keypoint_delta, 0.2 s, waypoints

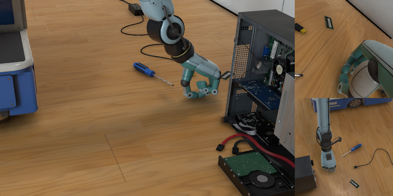R 165 571 1067, 0 100 0, 95 0 32, 0, tips 20 45 129, 22 63 131, 8 52 88, -12 48 79, -25 47 71. Camera 573, 1 47 88, 100 -3 0

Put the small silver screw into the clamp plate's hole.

R500501500t501502498i501498498m500500498r500500497l500500497
